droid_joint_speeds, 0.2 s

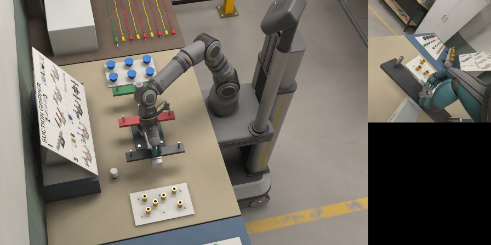R joints 7 18 40 86 22 62 -68, 419 280 941, -1 -1 -100, 0 100 -1, 24, tips 12 21 104, 20 57 105, 5 57 104. Torso joints 391. Base. Camera 602 1211 2491, -17 -54 -82, -97 23 5

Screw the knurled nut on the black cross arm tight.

[-0.30, -0.69, -0.23, 0.69, -0.50, -1.00, 2.12, 0.89, 0.002, 0.010, -0.005, -0.001, -0.008, 0.000, 0.000, -0.005, 0.000, 0.000, 0.000, 0.000, 0.00]
